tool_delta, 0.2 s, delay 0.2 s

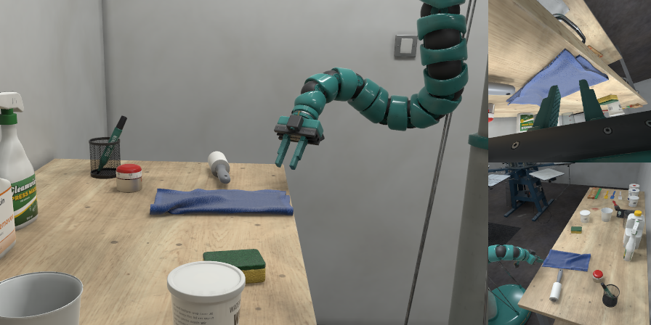R 111 318 1270, -35 74 -58, 86 1 -51, 29. Camera 395, 1 24 97, 100 -2 0

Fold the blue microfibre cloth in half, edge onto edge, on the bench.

R502501506499501500505
